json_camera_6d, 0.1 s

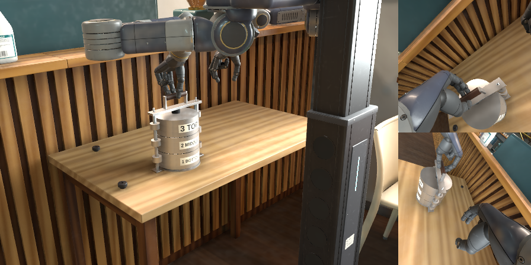R 96 -197 1503, 2 94 35, -100 4 -3, 44, tips 15 17 124, 23 76 125, 6 76 125, -10 40 66, -21 39 60. L -78 -124 1338, 8 95 30, 68 17 -72, 13, tips 15 -31 124, 23 -58 126, 6 -58 125, -11 -43 56, -22 -42 51. Base. Camera 579, -2 -94 -34
{"right": {"position": [0.096, -0.197, 1.503], "rotation": [0.036, 0.346, -0.937, -0.999, 0.035, -0.025], "gripper": 0.044, "thumb": [0.015, 0.017, 0.124], "index": [0.023, 0.076, 0.125], "middle": [0.006, 0.076, 0.125], "ring": [-0.010, 0.040, 0.066], "little": [-0.021, 0.039, 0.060]}, "left": {"position": [-0.078, -0.124, 1.338], "rotation": [0.731, -0.258, 0.632, 0.678, 0.170, -0.715], "gripper": 0.013, "thumb": [0.015, -0.031, 0.124], "index": [0.023, -0.058, 0.126], "middle": [0.006, -0.058, 0.125], "ring": [-0.011, -0.043, 0.056], "little": [-0.022, -0.042, 0.051]}, "base": [0.000, 0.000, 0.000]}

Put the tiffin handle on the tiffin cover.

{"right": {"position": [0.096, -0.197, 1.503], "rotation": [0.036, 0.347, -0.937, -0.999, 0.036, -0.025], "gripper": 0.044, "thumb": [0.015, 0.017, 0.124], "index": [0.024, 0.077, 0.125], "middle": [0.006, 0.076, 0.125], "ring": [-0.010, 0.040, 0.066], "little": [-0.021, 0.039, 0.060]}, "left": {"position": [-0.078, -0.124, 1.338], "rotation": [0.731, -0.257, 0.632, 0.678, 0.170, -0.715], "gripper": 0.000, "thumb": [0.017, -0.047, 0.119], "index": [0.022, -0.051, 0.123], "middle": [0.006, -0.052, 0.123], "ring": [-0.011, -0.043, 0.056], "little": [-0.021, -0.041, 0.051]}, "base": [0.000, 0.000, 0.000]}
